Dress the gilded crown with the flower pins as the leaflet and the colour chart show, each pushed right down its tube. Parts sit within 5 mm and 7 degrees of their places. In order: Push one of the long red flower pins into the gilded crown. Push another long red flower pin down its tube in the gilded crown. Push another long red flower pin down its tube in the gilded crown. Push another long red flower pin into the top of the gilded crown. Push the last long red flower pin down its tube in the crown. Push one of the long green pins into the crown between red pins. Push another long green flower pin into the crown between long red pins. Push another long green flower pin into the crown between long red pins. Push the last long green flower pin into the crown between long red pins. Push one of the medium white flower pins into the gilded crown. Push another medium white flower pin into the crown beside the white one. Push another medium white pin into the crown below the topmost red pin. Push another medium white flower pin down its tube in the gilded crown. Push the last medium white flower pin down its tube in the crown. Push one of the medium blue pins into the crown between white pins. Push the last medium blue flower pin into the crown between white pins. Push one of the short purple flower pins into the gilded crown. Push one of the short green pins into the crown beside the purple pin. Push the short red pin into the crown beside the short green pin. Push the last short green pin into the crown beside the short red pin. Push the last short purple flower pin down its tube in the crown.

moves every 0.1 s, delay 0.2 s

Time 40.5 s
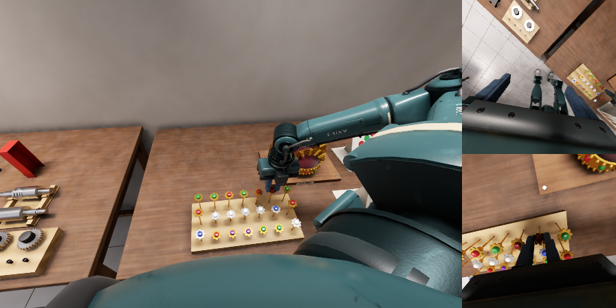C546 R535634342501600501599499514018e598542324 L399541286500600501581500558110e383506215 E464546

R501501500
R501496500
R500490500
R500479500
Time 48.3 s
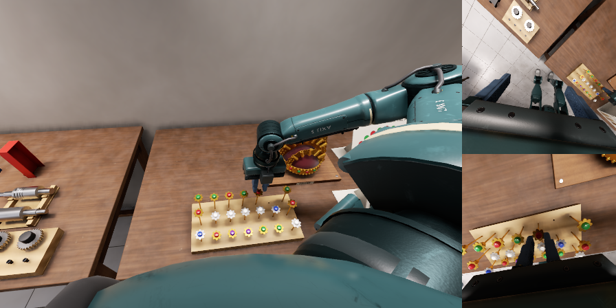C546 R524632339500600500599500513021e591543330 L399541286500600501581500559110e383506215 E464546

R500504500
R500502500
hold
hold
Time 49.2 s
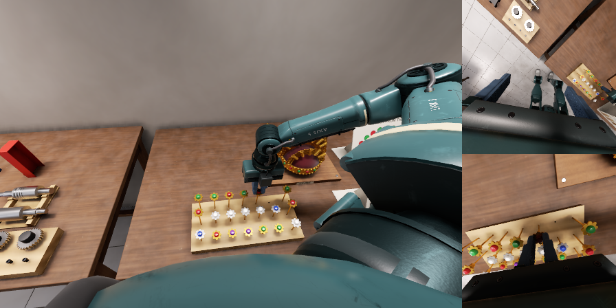C546 R524634339500600500599500514014e590544331 L399541286500600501581500558110e383506215 E464546

R501493499
R501483500
R501472501
R503467505498504501500
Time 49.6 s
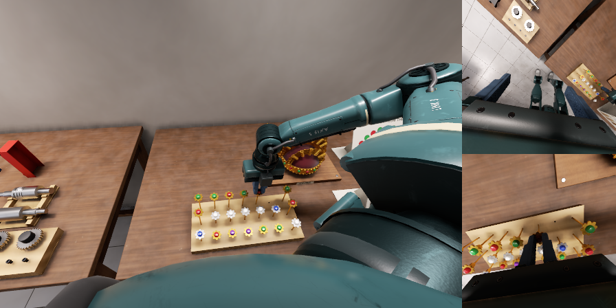C546 R524633339500600500599500514014e590543330 L399541286500600501581500559110e383506215 E464546

R508469511495511504500
R512474515493515506500
R513481516492516506500
R512487516492517506500
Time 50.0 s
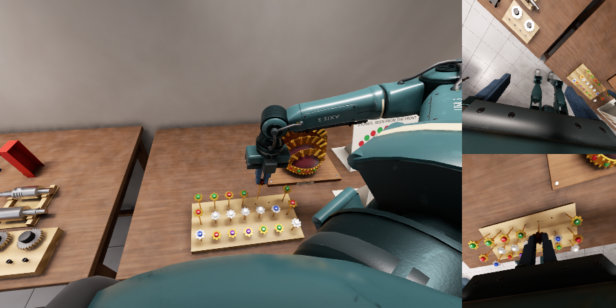C546 R526621341497600497600503506014e596541326 L399541286500600501581500559110e383506215 E464546

R511490516492517506500
R511492516492517507500
R512494515492516506500
R513494516492516506500
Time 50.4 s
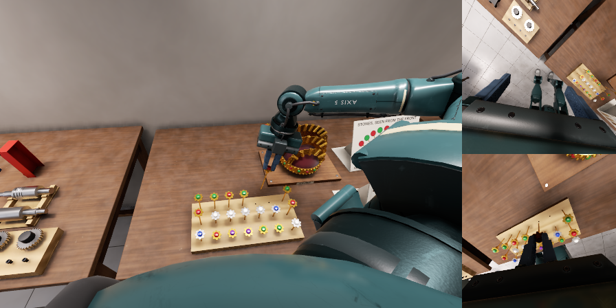C546 R531614348486598487597511481014e602540319 L399541286500600501581500558110e383506215 E464546

R514494518492517506500
R516494521493516506500
R518493523493515506500
R517494522495512504500
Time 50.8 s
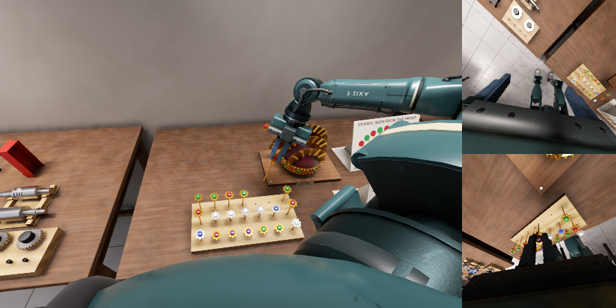C546 R536611354473594480588516456014e605540316 L399541286500600501581500559110e383506215 E464546

R515495519497507503500
R510496513498503501500
R506498507
R502500503
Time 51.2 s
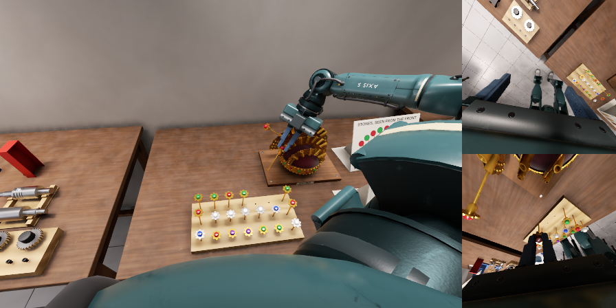C546 R543609363463590478578518440014e606540315 L399541286500600501581500559110e383506215 E464546

R501500501
hold
hold
hold
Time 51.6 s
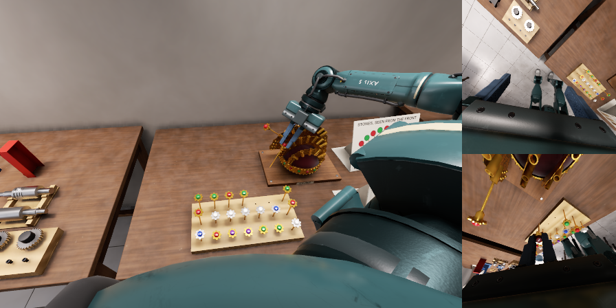C546 R545608365462590478578517439014e605540316 L399541286500600501581500559110e383506215 E464546

B499499500
B497495500
B494489500
B491482500
B488477500
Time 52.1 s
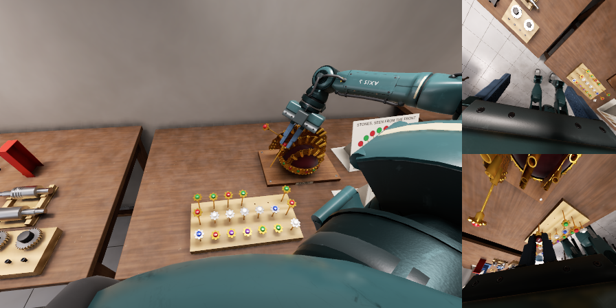C546 R545608365463590478578517439014e605540316 L399541286500600501581500558110e382506215 E464546

B486472500
B484469500
B483466500
B482465500
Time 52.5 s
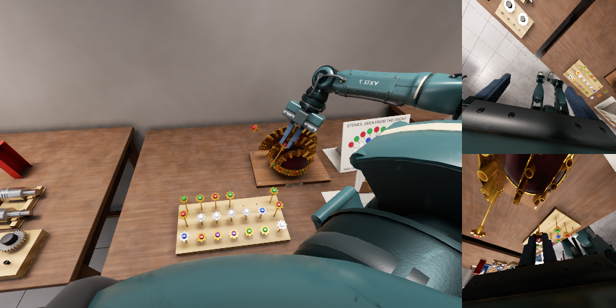C546 R545608365463590478578517439014e604540316 L399541286500600501581500558110e381506215 E464546

B481464500
B481464500
B482466500
B484468500
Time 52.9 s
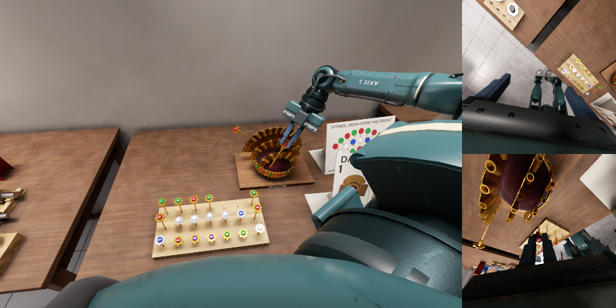C546 R545608365462590478578517439014e603540316 L399541286500600501581500559110e381506215 E464546

B485471501
B488476501
B490481500
B493487499
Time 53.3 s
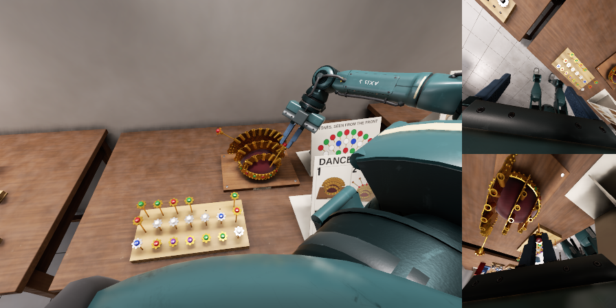C546 R545608365462590478578517439014e604540316 L399541286500600501581500559110e381506215 E464546

B496492500
hold
hold
hold
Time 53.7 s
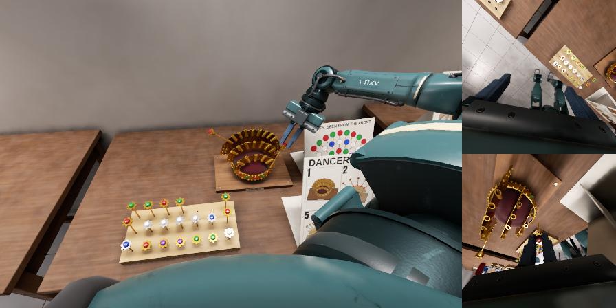C546 R545608365462590478578518439014e605540316 L399541286500600501581500559110e382506215 E464546

hold
hold
hold
hold
